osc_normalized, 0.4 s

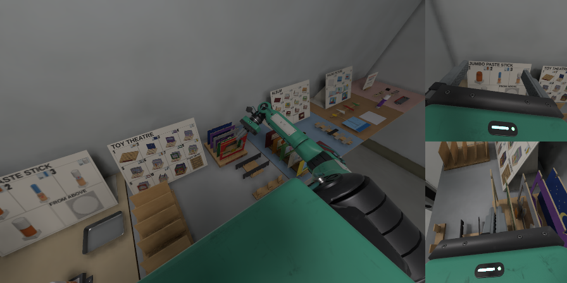R 541 -444 176, 1 80 -60, 100 -1 0, 2. L 467 516 483, 95 -11 -29, -13 -99 -5, 110. Base. Head -30 46. Camera 124 -41 729, 60 -35 -72, -50 -86 0

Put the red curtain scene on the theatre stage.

[-0.005, -0.008, -0.032, -0.019, -0.003, 0.000, 1.00, 0.000, 0.000, 0.000, 0.000, 0.000, 0.000, -1.00, 0.000, 0.000, 0.000, 0.000, 0.000]
